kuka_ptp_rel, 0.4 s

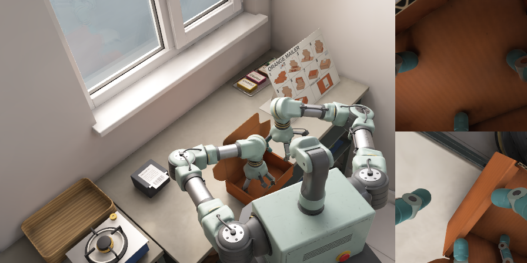R joints 77 37 -71 108 130 -130 1, 471 -174 91, 0 0 -100, -41 91 0, 72, tips 0 -44 147, 38 22 146, -38 22 146. L joints 86 10 -99 106 112 -98 60, 408 -26 17, 1 -1 -100, -41 91 -1, 98, tips 0 60 147, 49 -29 146, -46 -27 147. Torso joints 264. Base. Camera -455 381 1291, 70 -17 -70, -35 -93 -13

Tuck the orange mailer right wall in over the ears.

R: PTP_REL {A1 -2.54, A2 -0.35, A3 0.59, A4 -0.73, A5 -2.77, A6 0.68, A7 -1.45}
R: GRIP(73.2)
L: PTP_REL {A1 -0.12, A2 -0.05, A3 0.06, A4 -0.47, A5 0.10, A6 -0.01, A7 -0.43}
L: GRIP(110.8)
